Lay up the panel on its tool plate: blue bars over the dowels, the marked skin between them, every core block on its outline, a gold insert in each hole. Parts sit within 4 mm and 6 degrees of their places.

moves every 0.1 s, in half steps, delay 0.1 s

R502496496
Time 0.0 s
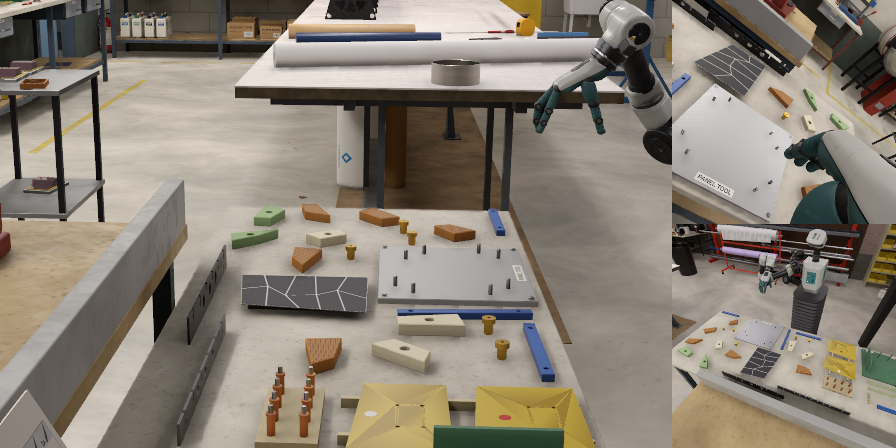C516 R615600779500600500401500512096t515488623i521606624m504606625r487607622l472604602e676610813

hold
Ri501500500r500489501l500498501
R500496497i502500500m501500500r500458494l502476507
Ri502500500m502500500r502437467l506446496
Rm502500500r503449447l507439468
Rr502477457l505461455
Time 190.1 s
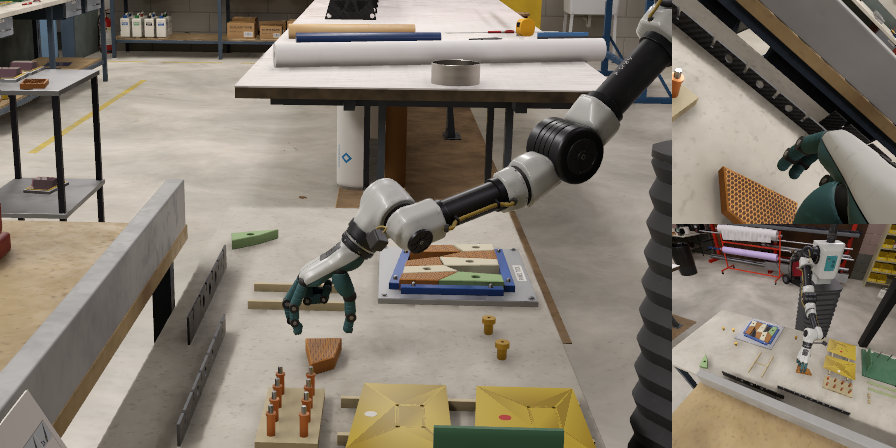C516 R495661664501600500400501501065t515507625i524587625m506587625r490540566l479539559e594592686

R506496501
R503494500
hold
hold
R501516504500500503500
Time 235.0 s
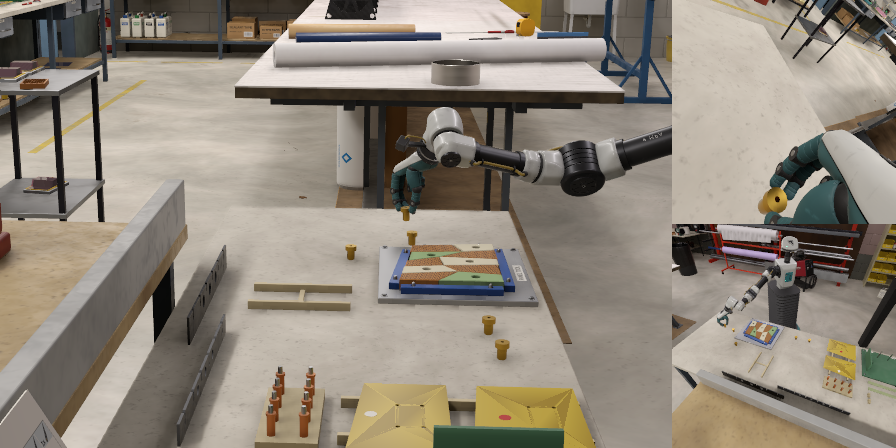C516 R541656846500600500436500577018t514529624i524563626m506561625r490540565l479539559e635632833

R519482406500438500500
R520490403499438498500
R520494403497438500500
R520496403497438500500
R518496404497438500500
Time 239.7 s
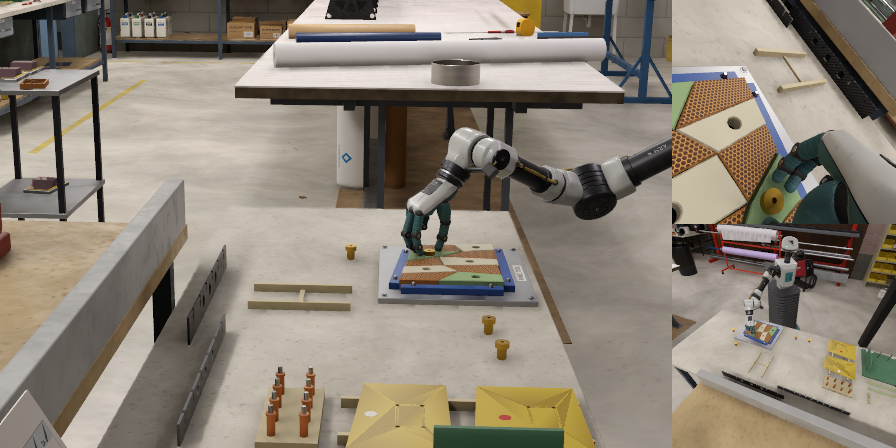C516 R548663786500600501411501455032t515523624i524571626m506570625r491540566l479539559e639643825

R495482577500550500500t500498500i499501499m500503500
R492494593500560500500
R492496596500562500500
R492496596500564500500i500501500
R492496596500562500500
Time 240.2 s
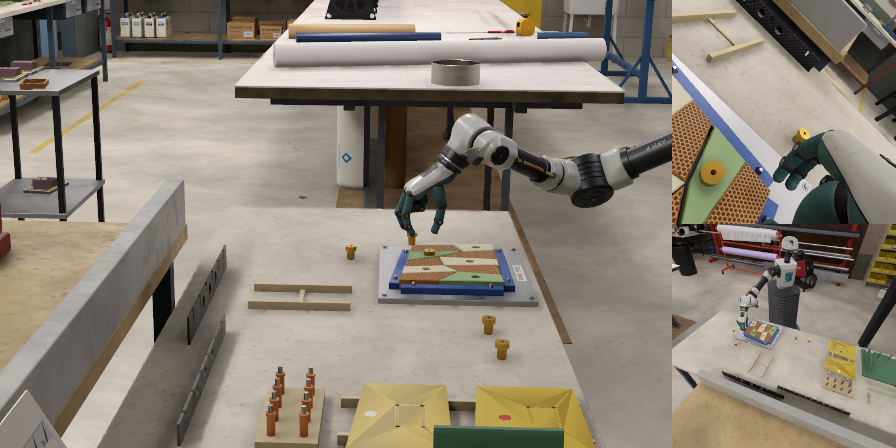C516 R545659804500600500400500494035t515522624i523572625m506573625r491540566l479539559e640639835

R492496596500562500500
R491496592501560502500
R495496579501554502500
R498496563500542500500
R501496536500524500500
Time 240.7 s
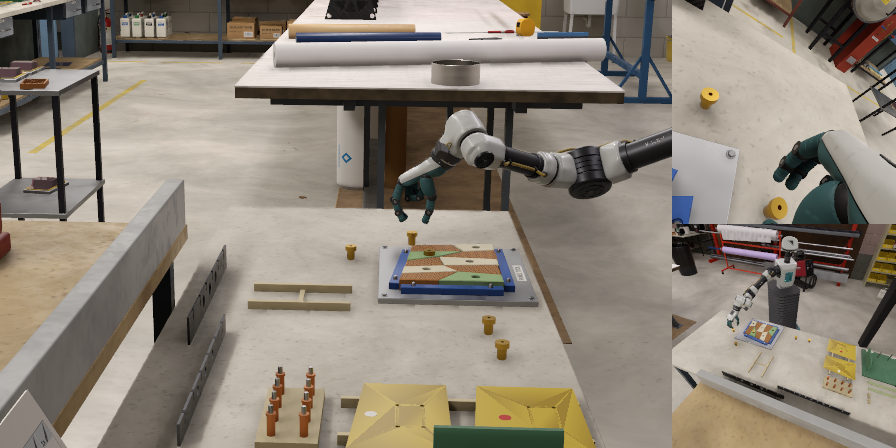C516 R543659829500600499412500548036t515521624i523572625m506573625r491540566l479539559e639635839

R502496513
hold
hold
hold
R504518502502500499500
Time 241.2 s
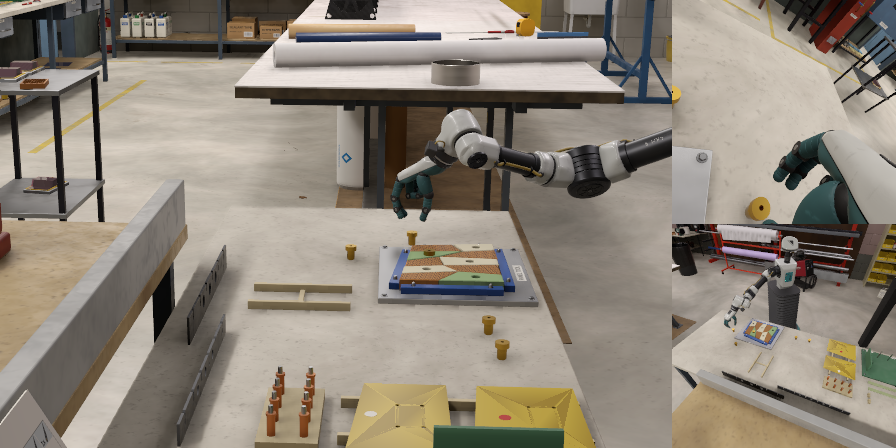C516 R542659832500600499416500554036t515521624i523572625m506573625r491540566l479539559e639635839

R505538504
R506548501
R504536499501498502500
R504522499
hold
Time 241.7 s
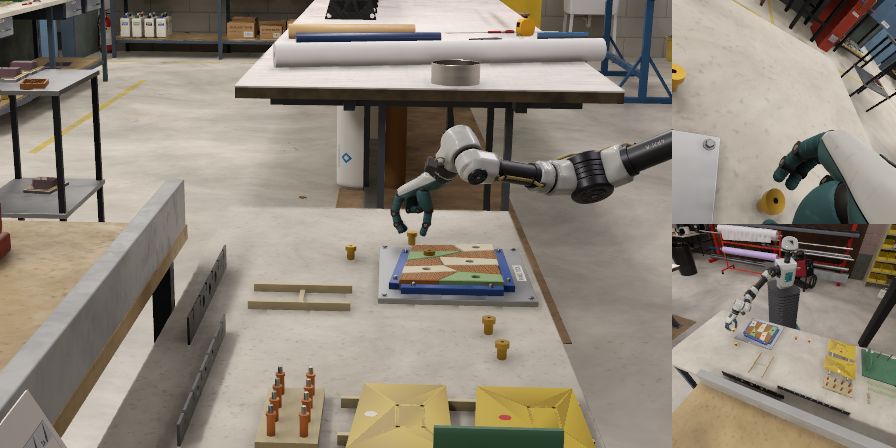C516 R543668832500600501415500553036t515521624i523572625m506573625r491540566l479539559e641638839

hold
Rt500505500i500496500m500496500
hold
R503496500t500505500i500496500m500495500
Rt500504500i500496500m500496500
Rt500504500i500496500m500496500
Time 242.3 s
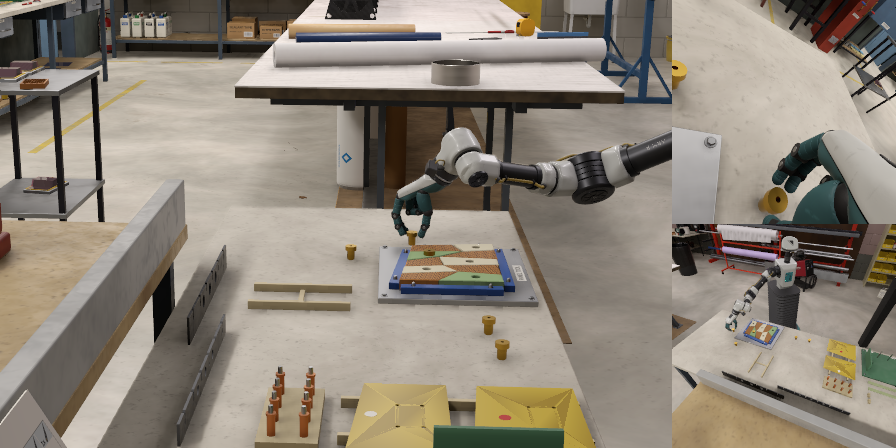C516 R543668832500600501415500553026t515527624i523568625m506568625r491540566l479539559e641639839

Rt500504500i500496500m500496500
Rt500504500i500496500m500495500
Rt500499500i500501500m500495500
Ri500501500m500495500
Rt500503499i500499500m501500500
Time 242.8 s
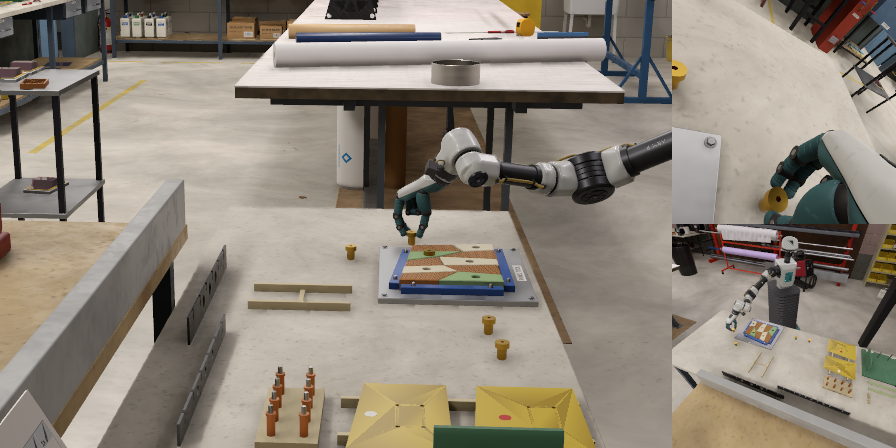C516 R543668832500600501415500553020t515529625i524565625m506561625r491540566l479539559e641639839

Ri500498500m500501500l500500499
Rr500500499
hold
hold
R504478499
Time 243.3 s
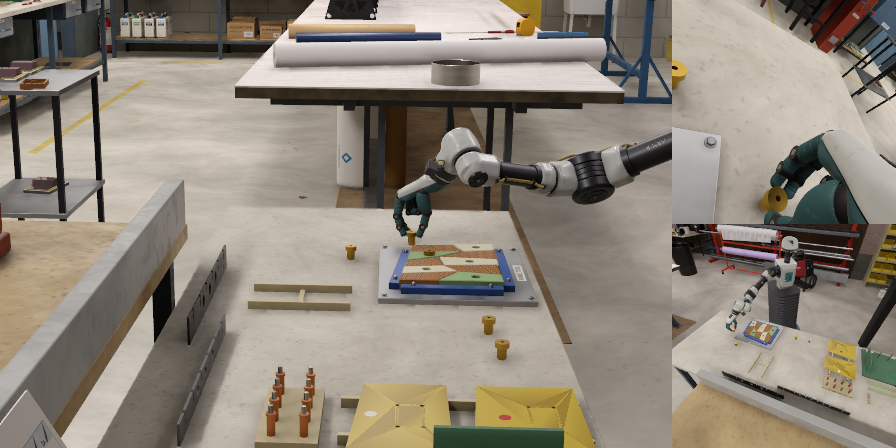C516 R543668832500600501415500553019t515530624i524565626m506562626r491540565l479539559e641639839

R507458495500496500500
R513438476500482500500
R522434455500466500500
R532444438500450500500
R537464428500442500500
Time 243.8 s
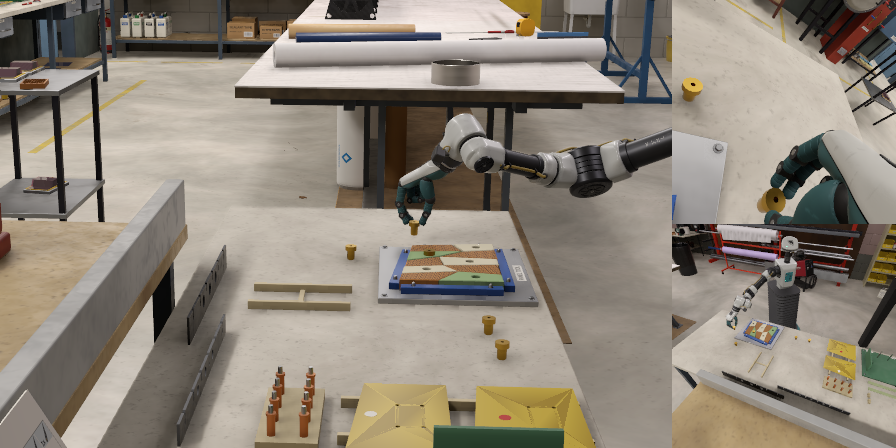C516 R545658826500600501408500539017t515531624i524564626m506562625r491540565l479539559e641633845

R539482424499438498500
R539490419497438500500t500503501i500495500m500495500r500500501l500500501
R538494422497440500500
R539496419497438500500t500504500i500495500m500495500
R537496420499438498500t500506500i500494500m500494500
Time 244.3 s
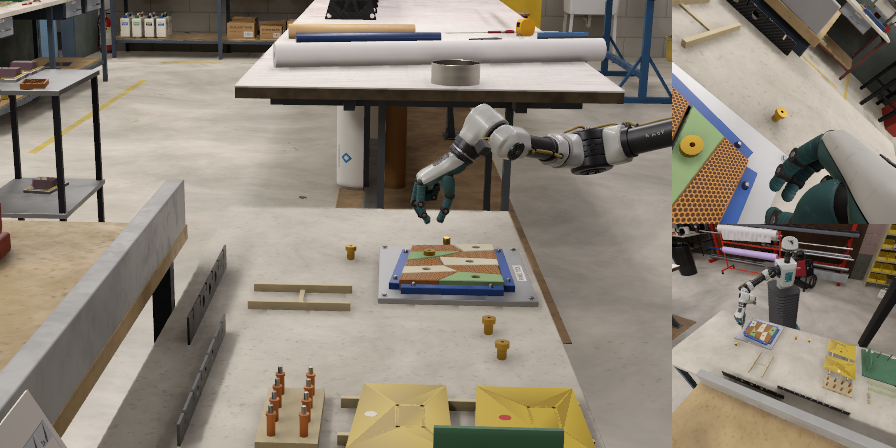C516 R554655807500600501401500488010t515534625i524559626m506558626r491540566l479539559e644625855

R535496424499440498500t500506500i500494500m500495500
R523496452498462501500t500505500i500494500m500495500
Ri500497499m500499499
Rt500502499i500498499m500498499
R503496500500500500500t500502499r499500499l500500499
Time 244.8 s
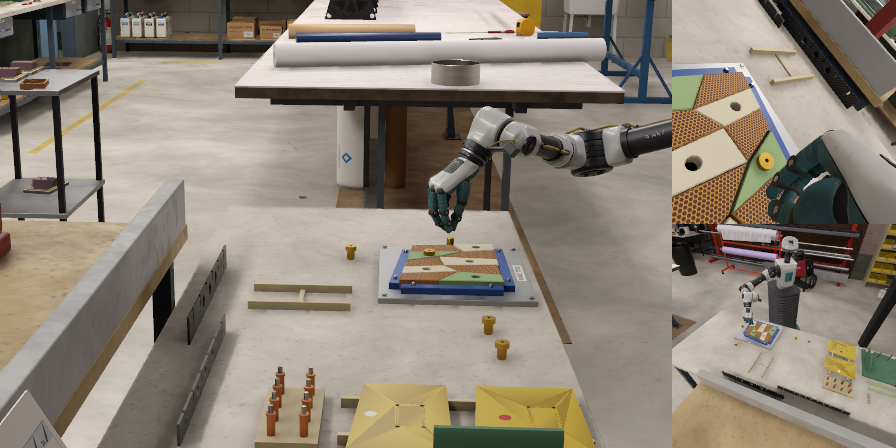C516 R559654795500600500410500456000t515541625i524552625m506552625r491540566l479539559e644627853

Rt500498501i501505502m500497498
Rt499484503i501519504m499490488
Rt499471503i497536503m498486470r500500501
Rt500458500i494540499m500492461l501500501
Rt501467498i492532496m501502465
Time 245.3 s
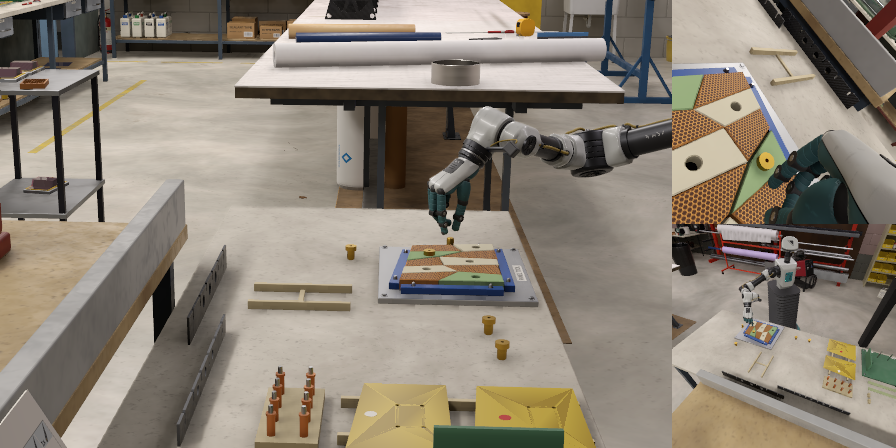C516 R559655795500600500410500456014t514527627i525571629m505541610r490540565l478539559e644628853

Rt501474496i494519495
Ri496509497
Ri498505498m500502497
hold
R503496498501502502500
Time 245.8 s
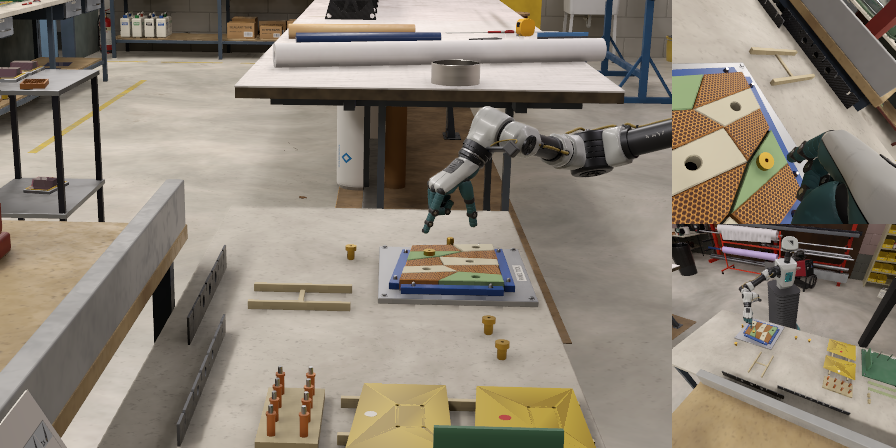C516 R559655795500600501410500456070t515489623i516604624m506543575r490540566l479539559e644628853

R506498481509508506500
R507498461519516509500
R507498444524520510500
R507496437529524509500
R510496434530526508500
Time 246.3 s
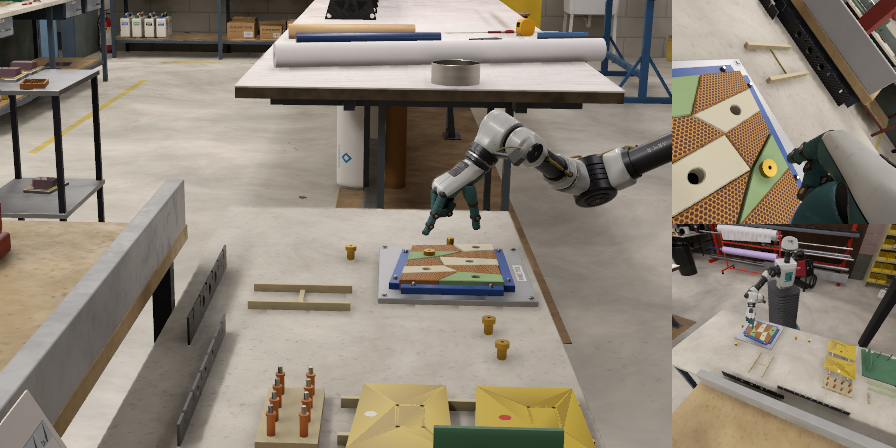C516 R559655788495599513406499466070t515488623i515603625m506544574r490540566l479539559e642648826

R512496433533528509500t500511502i500494501
R511498429536530506500t500518502i500488501
R510498424539530507500
R508498421539530504500t500511500i500494499
R508498424538530502500t500511500i500493499
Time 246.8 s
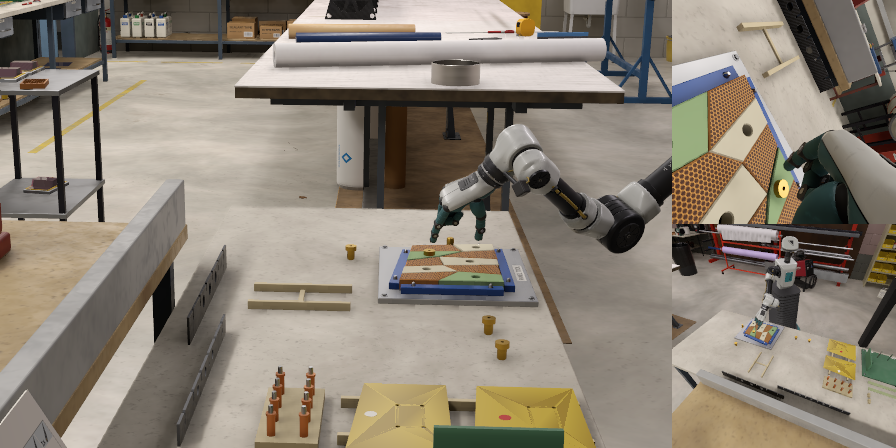C516 R561655772496591541400500490048t516504625i515591626m506544574r490540566l479539559e646651783

R506498425537530501500t500512500i500490500
R506508435534524500500t500511500i500489500
R505524448529520499500t500509500i500489500
R504530468519514499500t500508500i500488500
R504516485t500498500i500498500
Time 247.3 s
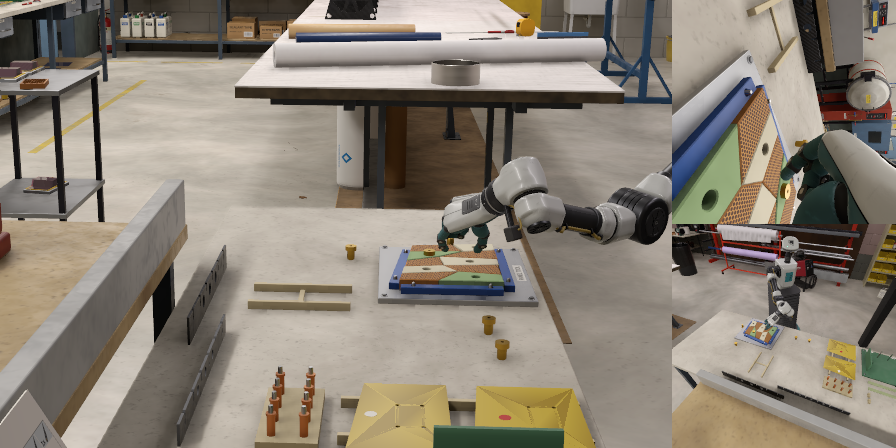C516 R562657758508577564401501511027t516519625i515578626m506544574r490540566l479539559e648639764

Rt500500499i500498499m500500499r500500499l500500499
Rt500501499i500497499m501500500r501500500l500501500
Rr500500499
Rm500500499l500500499
B498497499
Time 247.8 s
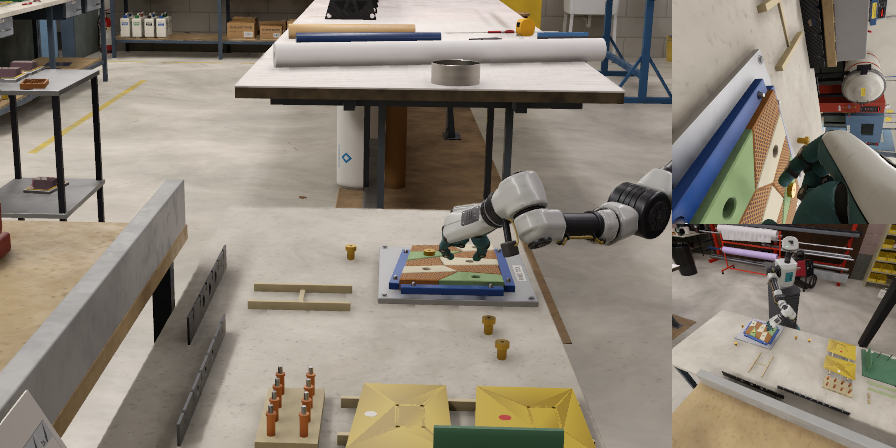C516 R562659756510575566401500514020t516522624i516570625m507544574r490540566l479540559e648637762

Rr500500499 B492492497
B485484494
R503496508 B478476492
Ri499501500m500500502r500500502l500500502 B472469490
R502498506500500500500m500500501r500500501l500500501 B468466488
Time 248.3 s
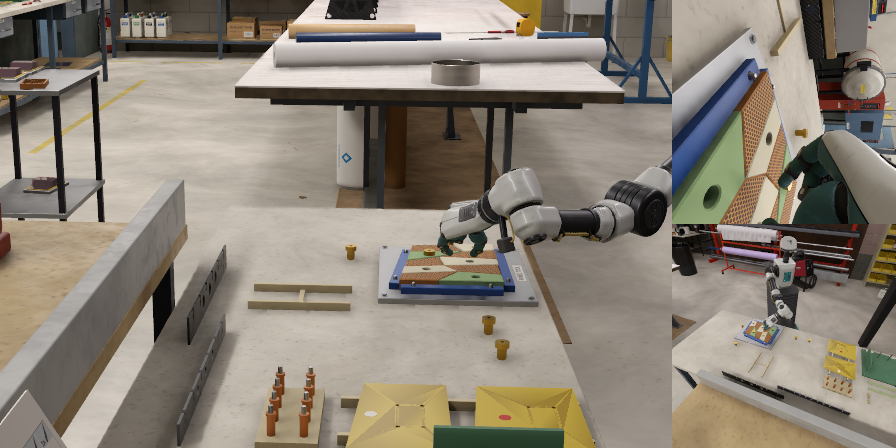C516 R561659768511574566401500516019t516522624i516569625m506544573r490540564l479539558e647637777

B465463487
Rm500500499r500500499l501500499 B464462486
B464462487
Rm500500499 B467465487
B471469489
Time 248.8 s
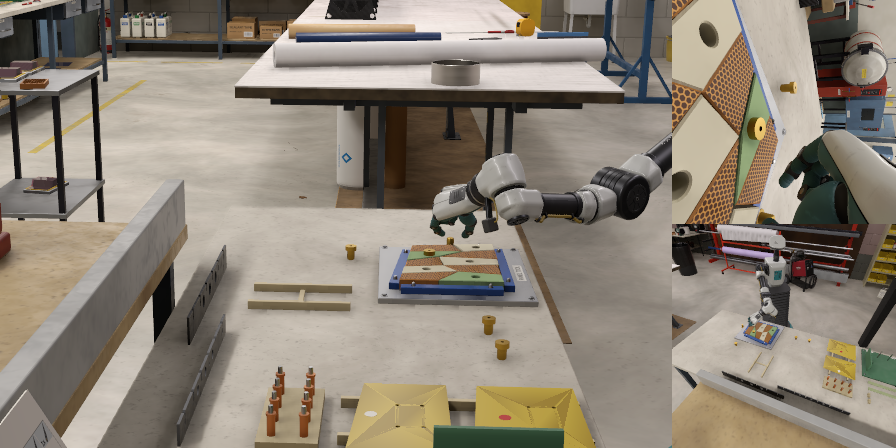C516 R561659803514574565402500520020t516522624i515570625m506544573r490540565l479539559e647637807

B477476491
R503496493 B484483494
B491490497
hold
hold
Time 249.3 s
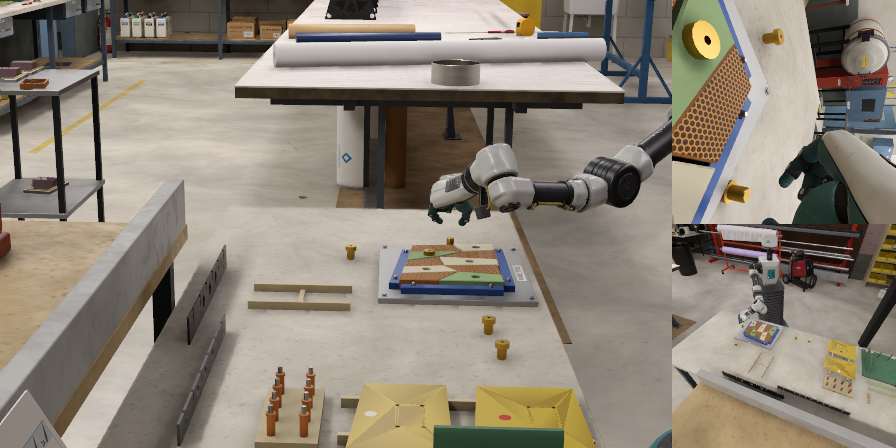C516 R562659821515574565403500523020t516522624i515570625m506544573r490540565l479539558e648636819

hold
hold
hold
hold
hold
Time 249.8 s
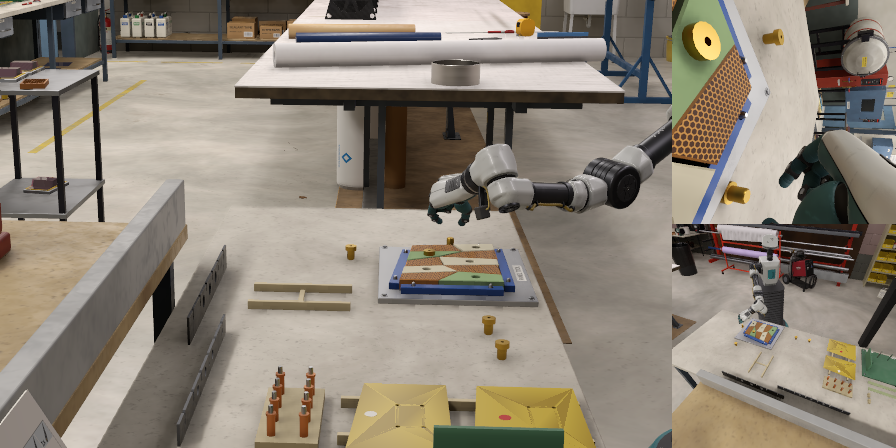C516 R562659821515574565403500523020t516522624i515570625m506544573r490540565l479539558e648637819

hold
hold
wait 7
R504514499500502500500
R506532498t500502500i501497500m500500499r500501499l500500499
R506542498500502500500t500503500m500500498r500501498l500501498
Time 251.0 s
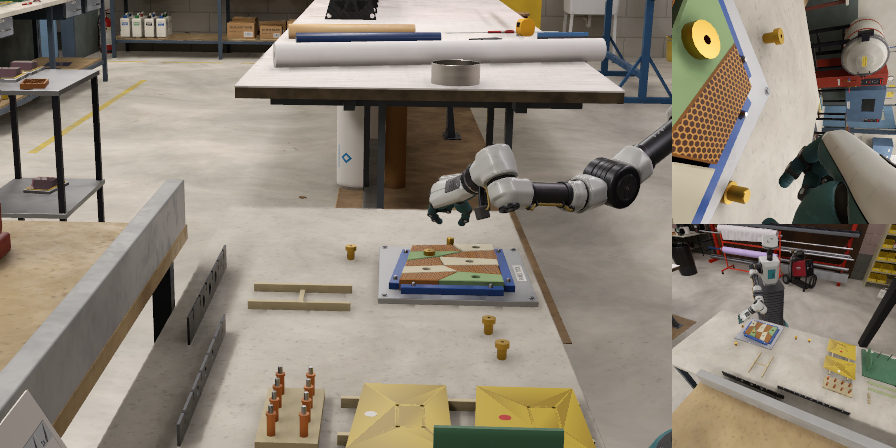C516 R562661820516574565403500523020t516522624i515570625m506544573r490540565l479539558e648637819

R504540499501502502500m500500497r500500497
R504530499i499500500m500500503r500500502l500500502
R504524499t500502500i500498500m500500503r500500502l500499502
R503510500t499498500i499502500m500500503r500500503l500499503
Rt500503500i500497500m499500500r499500500l501500500
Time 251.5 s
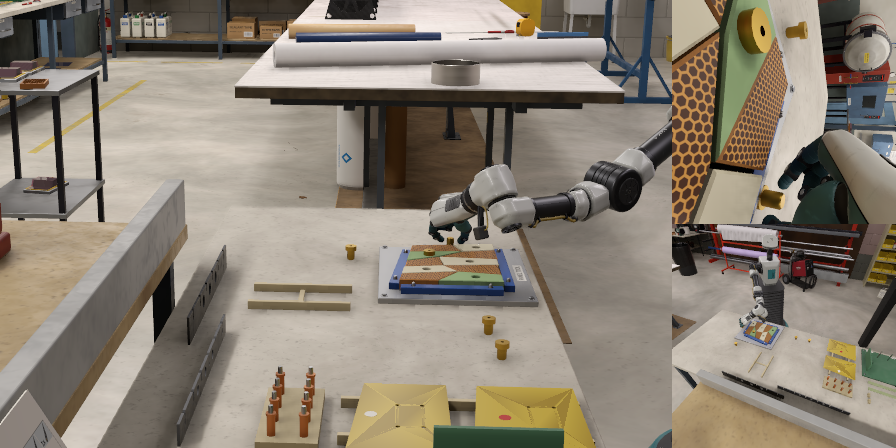C516 R562670820516574565403500524015t516526624i516567625m506543573r490540565l479539559e649639819

Rt499499500i499501500m500500501r500500501l500500501
Rt500503500i500497500m500500499r500500499l500500499
R503496500t500503500i500497500m500500501r500500501l500500501
hold
Rt500503500i500496500
R503496500t500503500i500496500
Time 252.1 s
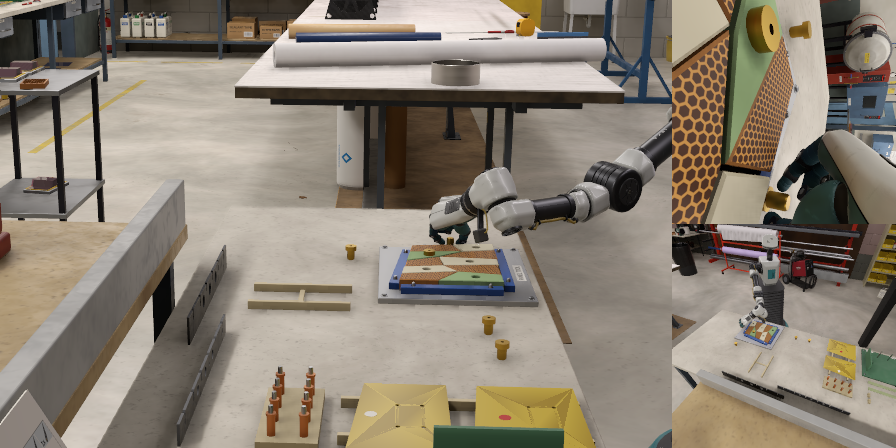C516 R562671820516574565403500524011t515529624i515565625m506543574r490540566l479539560e649639819

Ri500496500
Rt499503500i500496500
Rt499503500i500496500
Rt499501500i500497500
Rt501503499i501496499m500500499r500500499l500500499
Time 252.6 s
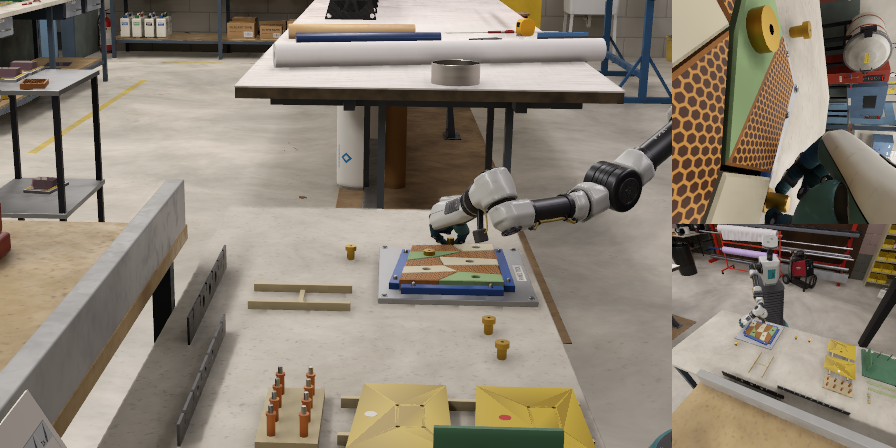C516 R562671820516574565403500524005t515532624i515560626m506543574r490540566l479539560e649639819

Rm500500497r500500497l500500497
Rt501505499i501495499
Rm500500497r500500497l501500497
Rm500500497r500500497l501501498
Rr500501498
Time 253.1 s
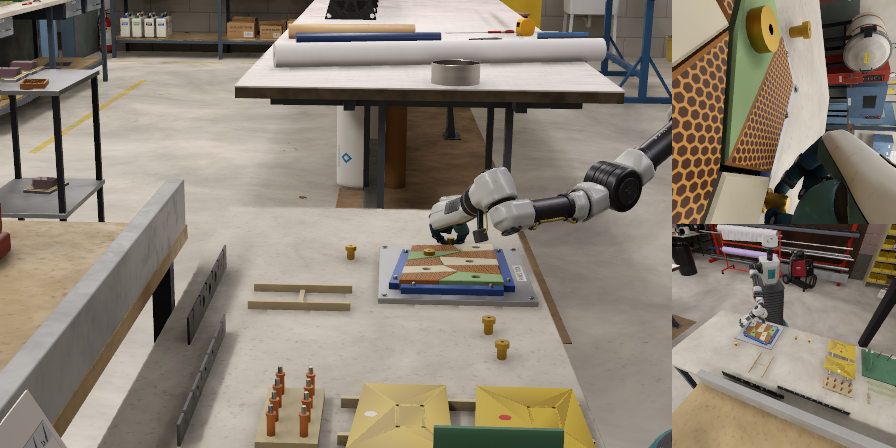C516 R562671820516574565403500524005t516532624i516559626m506544570r490540562l479540556e649639819

hold
R503488500
R501474504497500500500
R489464515487498502500
R475466530473496507500
R471476535461494508500
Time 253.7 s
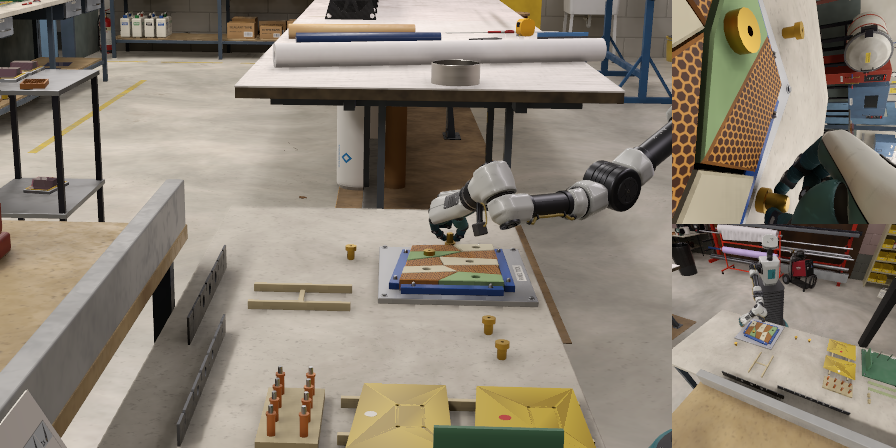C516 R560667822515578561403500524004t516532624i516559626m506544569r490541561l479540556e648640823

R479486529457494508500
R488490521454494508500
R489494520454494508500
R486494522451494507500
R487496524453494506500
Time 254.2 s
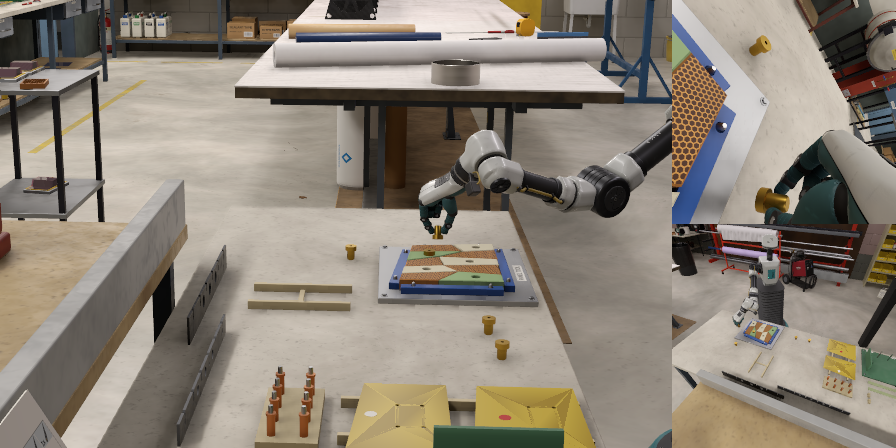C516 R555665827507596528402502518004t516532624i516559626m506544569r490541561l479540556e646647838

R486496525453494506500
R484498523453494506500
R484498523451494507500
R488498521452494509500
R488498521452494509500
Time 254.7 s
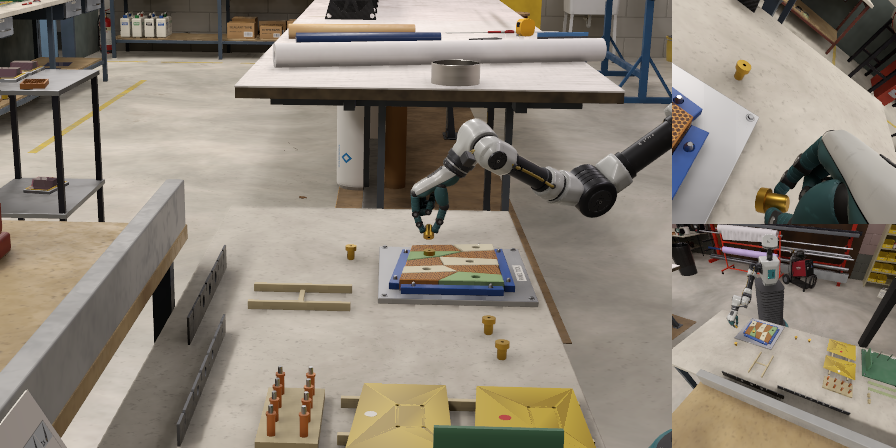C516 R551666831501600492401502513004t516532624i516559626m506544569r490541561l479540556e645650855

R488500521453494506500
R483504524452492504500
R476510529452492504500
R474512533455494502500
R476510529462496502500
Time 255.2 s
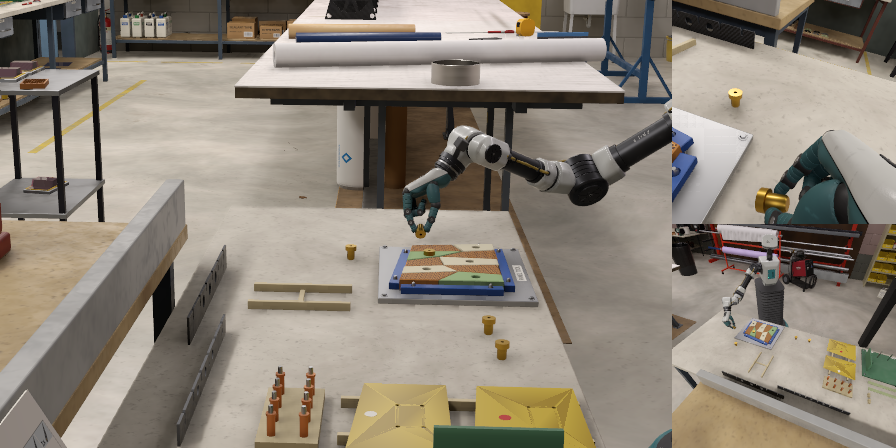C516 R546667835498589454400500506004t516532624i516559626m506544569r490541561l479540556e647648879

R485506520472498502500
R494502509
hold
hold
hold
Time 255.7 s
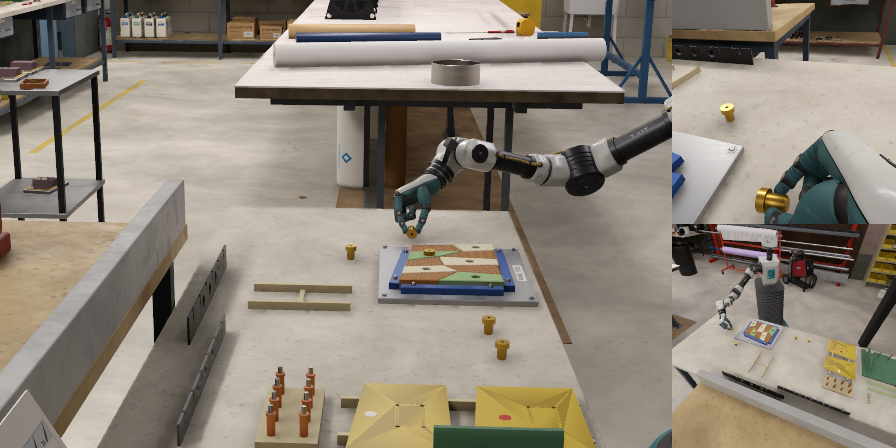C516 R542669839498578437400500504004t516532624i516559626m506544569r490541561l479540556e647645885

R503500500496500501500
R504504502493500500500
R504508502490500500500
R504506502488500501500
R504508502488500501500
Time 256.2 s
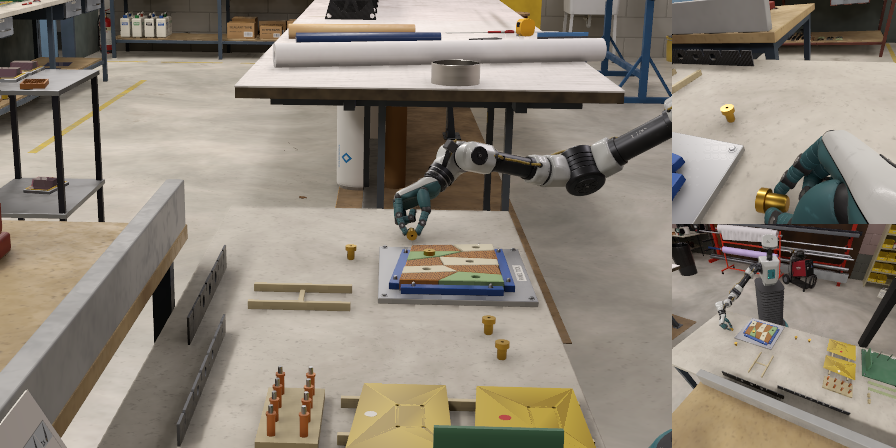C516 R542670839498574433400500504004t516532624i516559626m506544569r490541561l479540556e648645887

R504506502491500501500
R503504500
Rt501503500i500497499m500500499r500500499l500500499
Rt500501500i500499500l500500499
Rt500499500i500501500m500500501r500500501l500500501
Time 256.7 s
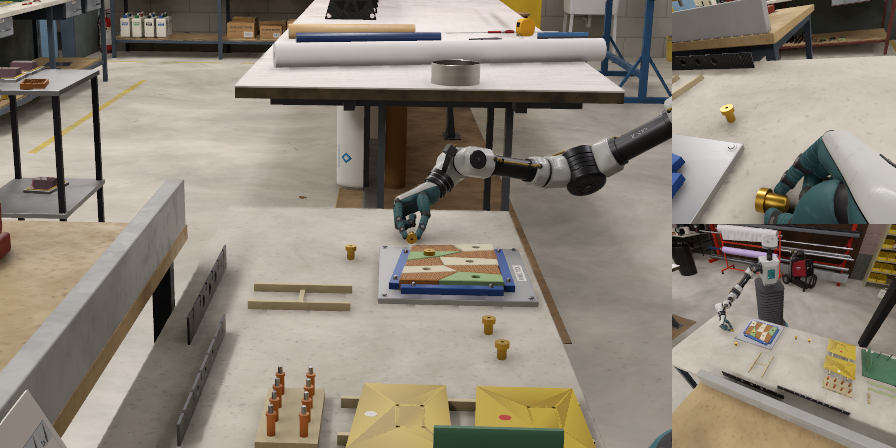C516 R542672839497571430400500504005t516531625i516559626m506544569r490541561l479540555e648645888

Rt500497500i500503500m500500501r500500501l500500501
Rt500495500i500505500
Rt500489500i500513500m500500502r500500502l500500501
Rt499492500i499511500l500499502
Ri499507499m500500503r500500502l501499503
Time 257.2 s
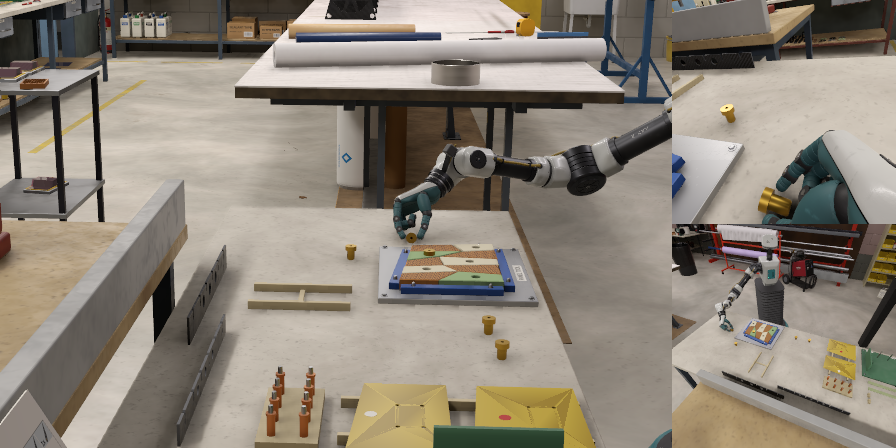C516 R542672839497571430400500504018t516524625i516568626m506544571r490541563l478540556e648645888

Rt500499500r500500502
Rm500500502
R503492498r500500502l500500501
R503480498503500500500m500500501
R504466495512500499500
R504464492532500500500
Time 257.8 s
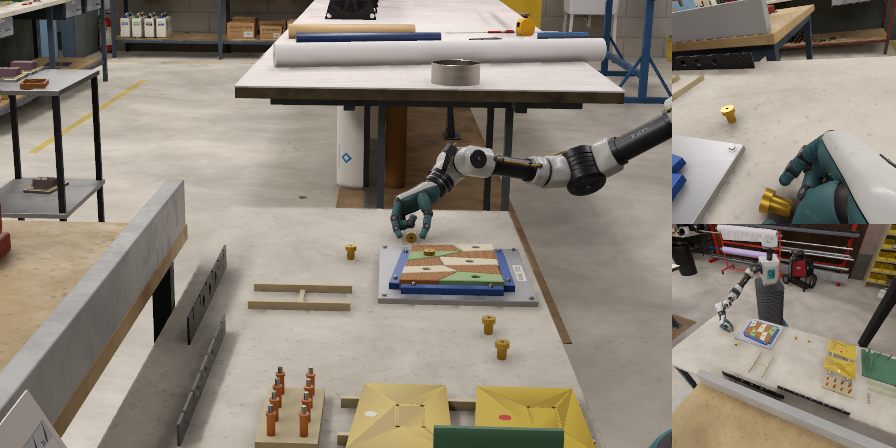C516 R542670839498572431400500504022t515521625i515573625m506544574r490541566l479539560e648645888

R504470488552498500500
R503478483563498500500
R503480483567498497500
R505486482568500499500
R503488483568498499500
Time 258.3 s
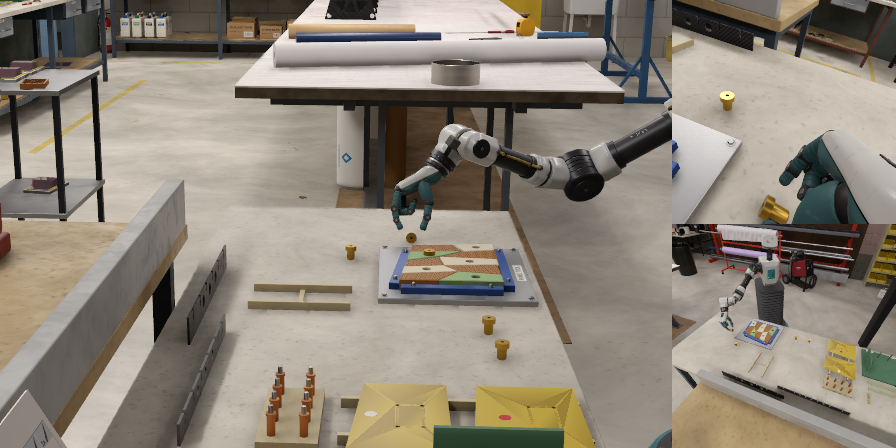C516 R542666838499595469400500503022t515521625i515573625m506544574r490541566l479539560e642645867

R505492482568498499500
R503492480568498499500
R505498479569498501500
R505500482569498501500
R505502482568498499500
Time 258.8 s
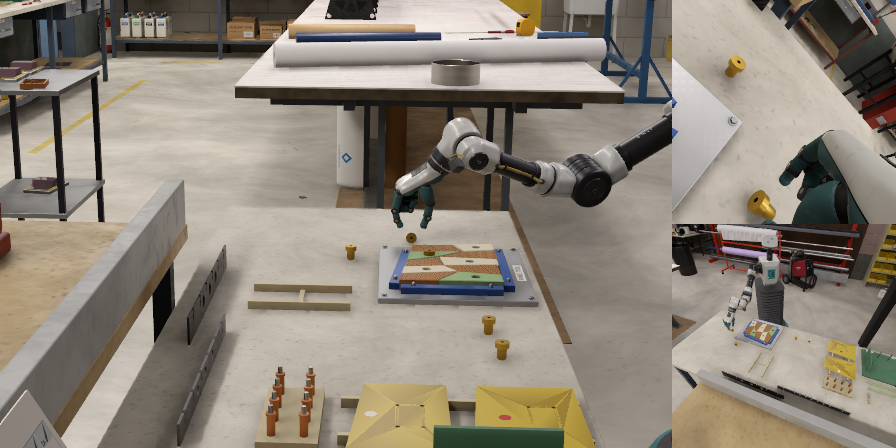C516 R542665836500597526400499502022t515521625i515573625m506544574r490541566l479539560e641641841

R505500482566498500500
R504500485559498500500
R504500488549498500500
R504498495529498499500
hold
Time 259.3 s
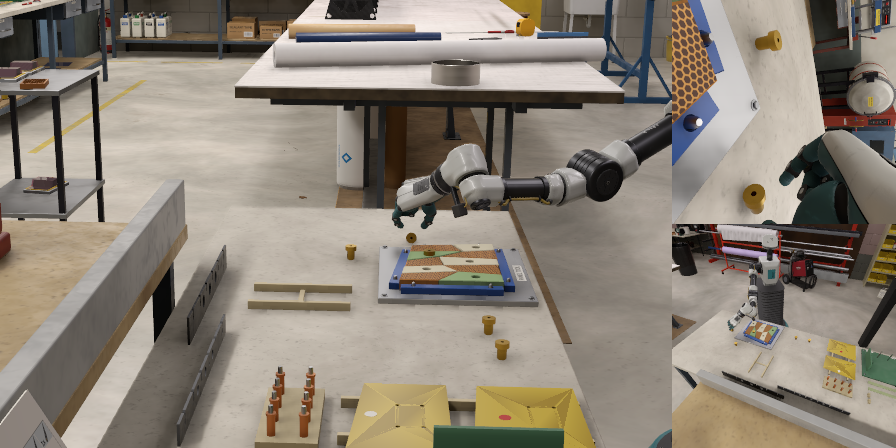C516 R542665834501573568400500500022t515521625i515573625m506544574r490541566l479539560e641633828

R504496502501500502500
hold
hold
R502512503491504501500
R503526508483508500500
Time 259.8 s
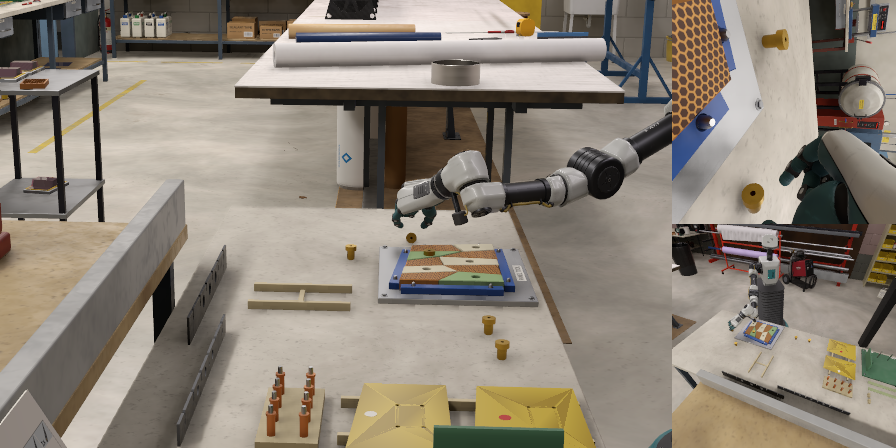C516 R542665834500572569400500500022t515521625i515573625m506544574r490541566l479539560e641633828

R501532509486506500500
R503526505
R506516501
hold
hold
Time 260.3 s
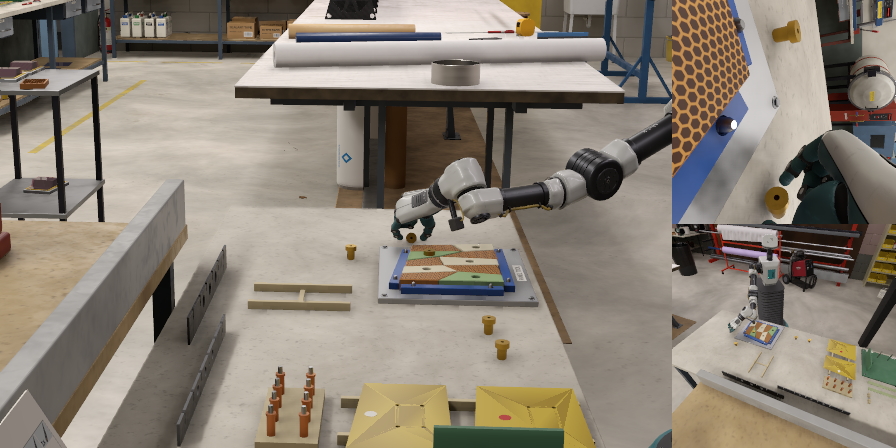C516 R542673834502577563400500504022t515521625i515573625m506544574r490541566l479539560e641635829

R503494500t500506500i500496500
R503496500
Rt500506500i500496500
Rt500505500i500496500
Rt500505500i500496500
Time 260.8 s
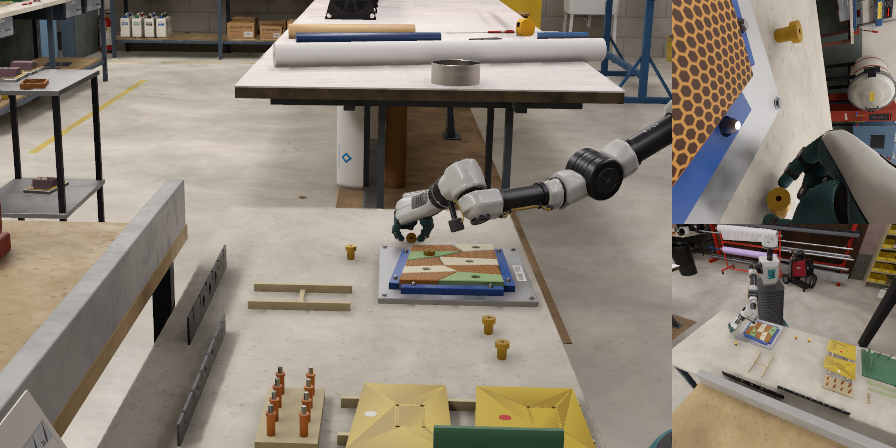C516 R542673834502577563400500504014t515527625i515569625m506544574r490541566l479539560e641634829

Rt500505500i500496500
Rt500505500i500496500
Rt500503499i500497499r500500499
Rt500504498i500496499m500500498r500500497l500500498
Rt500506498i501494499m500500497
